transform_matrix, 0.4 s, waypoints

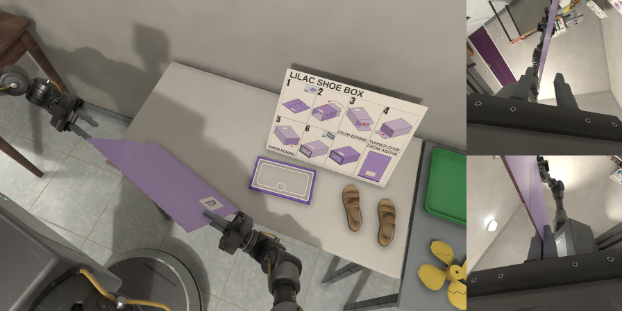R 373 -192 914, -9 94 33, -80 13 -59, 1. L 396 234 976, -9 -99 -10, 80 -13 59, 36. Base. Camera 182 -410 1798, 39 25 -88, 53 -85 -1
right matrix: 0.594 -0.800 -0.090 0.373 0.314 0.127 0.941 -0.192 -0.741 -0.587 0.326 0.914; gripper: 0.001
left matrix: 0.598 0.797 -0.089 0.396 0.030 -0.133 -0.991 0.234 -0.801 0.589 -0.104 0.976; gripper: 0.036
base: 0.000 0.000 0.000

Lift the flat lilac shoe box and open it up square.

right matrix: 0.601 -0.794 -0.094 0.372 0.326 0.136 0.936 -0.191 -0.730 -0.592 0.340 0.912; gripper: 0.000
left matrix: 0.599 0.796 -0.089 0.391 0.031 -0.134 -0.991 0.199 -0.800 0.590 -0.105 0.972
